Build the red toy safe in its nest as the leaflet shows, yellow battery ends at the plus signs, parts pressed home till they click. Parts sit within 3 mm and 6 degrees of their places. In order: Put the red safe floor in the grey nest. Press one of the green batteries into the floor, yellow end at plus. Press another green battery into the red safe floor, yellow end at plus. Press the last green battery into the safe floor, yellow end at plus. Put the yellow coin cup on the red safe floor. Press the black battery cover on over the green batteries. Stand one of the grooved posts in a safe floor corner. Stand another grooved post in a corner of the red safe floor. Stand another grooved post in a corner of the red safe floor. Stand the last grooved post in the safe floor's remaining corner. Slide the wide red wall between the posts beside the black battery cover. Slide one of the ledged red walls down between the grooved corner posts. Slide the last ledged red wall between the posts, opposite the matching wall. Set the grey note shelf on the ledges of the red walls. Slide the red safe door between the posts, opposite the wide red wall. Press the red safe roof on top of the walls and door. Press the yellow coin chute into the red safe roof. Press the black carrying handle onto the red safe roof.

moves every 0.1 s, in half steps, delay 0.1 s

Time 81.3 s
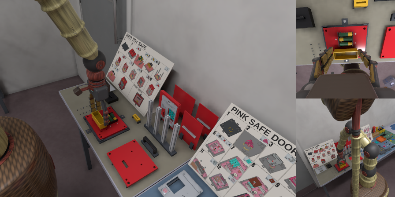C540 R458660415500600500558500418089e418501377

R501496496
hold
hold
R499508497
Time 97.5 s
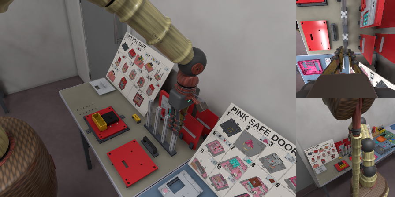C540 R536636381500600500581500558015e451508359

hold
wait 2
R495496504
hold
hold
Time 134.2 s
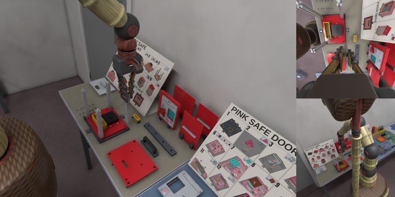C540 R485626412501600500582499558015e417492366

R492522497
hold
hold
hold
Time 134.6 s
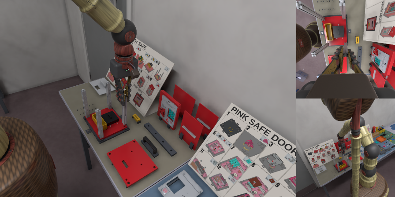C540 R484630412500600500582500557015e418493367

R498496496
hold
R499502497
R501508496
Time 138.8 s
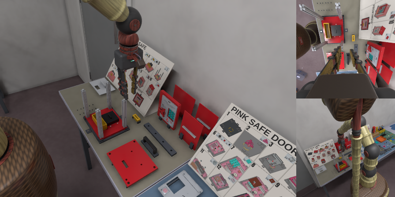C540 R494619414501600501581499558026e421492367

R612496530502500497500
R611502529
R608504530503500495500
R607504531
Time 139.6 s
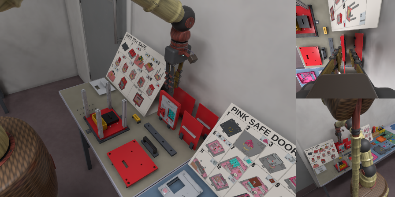C540 R538621428503600503581496558026e448510378

R587518528
R555528518
R526530508
R503520502
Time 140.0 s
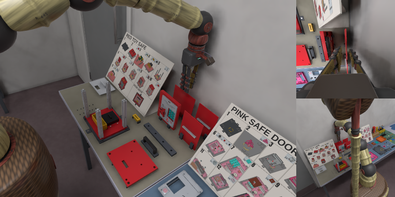C540 R554626434504600503582495558026e461524384

R498504499
R497496498502500497500
R498496499
hold
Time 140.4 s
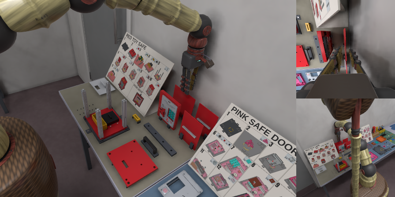C540 R554628434506600504581493558026e462525384

hold
hold
R498520499498500503500
R500544500497500505500
R500566500
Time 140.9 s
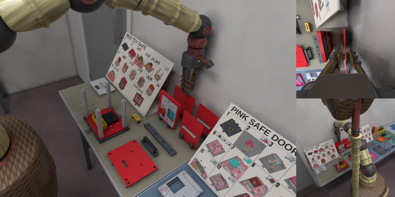C540 R554629434505600504581494558026e462526384

R500568500
R497558498
R495542497
R495522497
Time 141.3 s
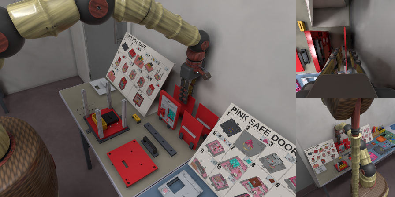C540 R554643434503600503582496558026e466533386

hold
hold
R498494499500500500474
hold
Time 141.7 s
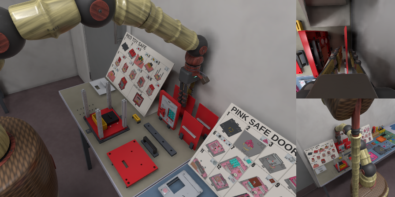C540 R554647434503600503582496558026e466534387

hold
hold
hold
hold
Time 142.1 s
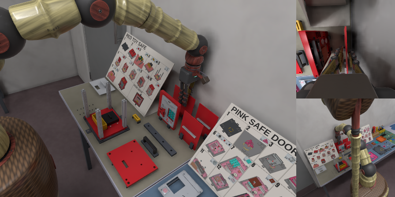C540 R554646434503600503582496558014e466534387

hold
hold
hold
hold
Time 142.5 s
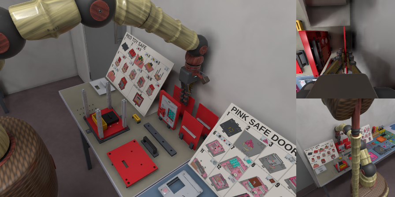C540 R554646434503600503582496558003e466535387

hold
hold
R498472499
R498448499
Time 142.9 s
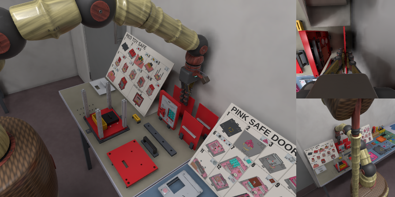C540 R554646434503600502581496558003e466535387

R499424497
R496418495501500498500
R492404490
R485394480
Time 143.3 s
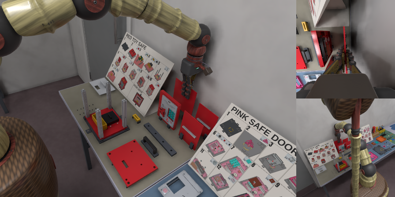C540 R554634434504600503581495558003e463528385

R475388469
R466392460501500503500
R459398450
R455406445499500504500
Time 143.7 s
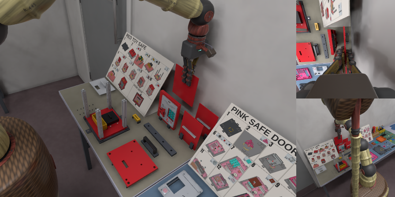C540 R549612428504600503581495558003e456515380

R447414443
R441420441499500504500
R431424439
R424428441499500504500
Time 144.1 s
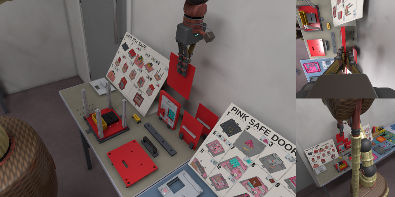C540 R539594417503600504582496558003e444501371

R414438449
R406448463499500504500
R396468490499500504500
R392484516499500504500
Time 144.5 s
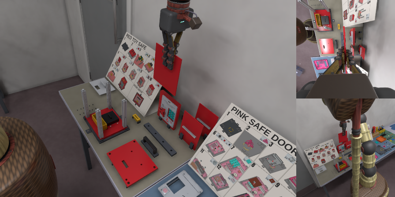C540 R522582407501600504582496558003e427489362

R396506543499500504500
R403520558499500504500
R406532560499500504500
R405534554501500506500
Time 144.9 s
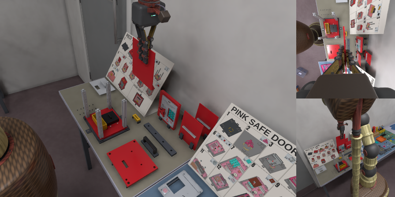C540 R501582414500600503582498558003e414485361

R402536538
R406536521
R429542505
R459542496
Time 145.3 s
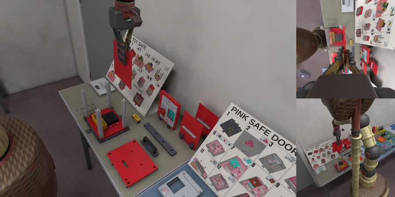C540 R479591423498600503582499558003e404483360

R486528495
R499510497
R499498497502500501500
hold
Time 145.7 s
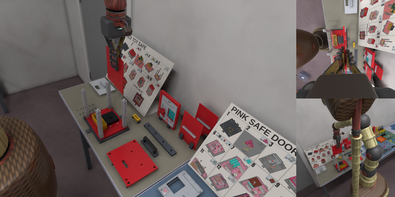C540 R477597423497600504582500558003e404484360

R498494496
hold
hold
hold
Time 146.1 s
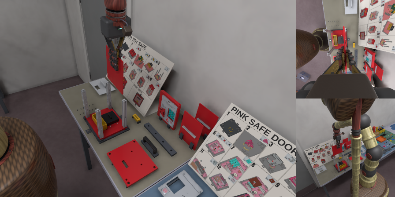C540 R476597423497600504582500558003e404484360

R501498496
hold
R501496496
hold
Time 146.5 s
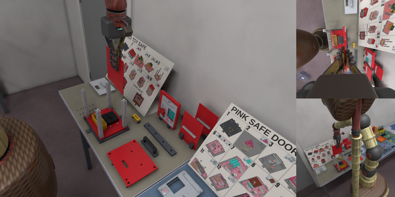C540 R477597423497600504582500558003e404484360

hold
R501510496
R502524494
R501524496
R501514496
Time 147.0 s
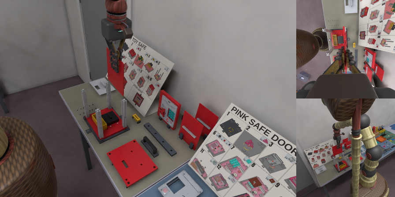C540 R477599422497600504582500558003e405484361

R498506496
R498502496
R499500497
R501500496
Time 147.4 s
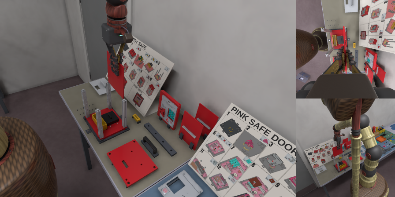C540 R477602422497600504582500558003e406485361

R501502496
R501500496
R499500497498498499500
R497500501495498497500
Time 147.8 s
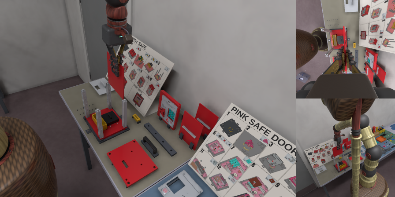C540 R477603422497600504582500558003e406485362

R495502504493500496500
R495502504495500497500
hold
R497496498500500500500
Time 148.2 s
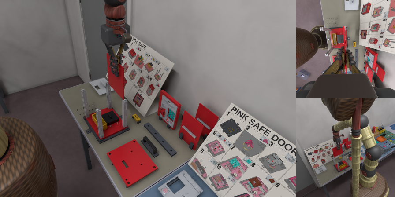C540 R476604423500600500581500558003e406485363

hold
hold
hold
hold
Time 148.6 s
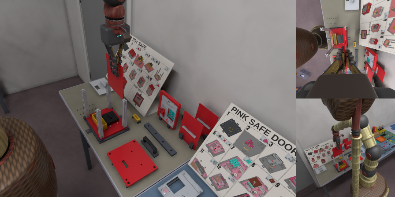C540 R476604423500600500581500558003e406485363

hold
hold
hold
R498508496
R498520496
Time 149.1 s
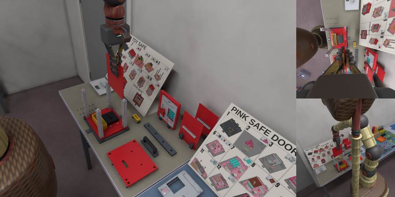C540 R476605423500600500581500558003e406485363

R498526496
R499526497
R499526497
R499524497
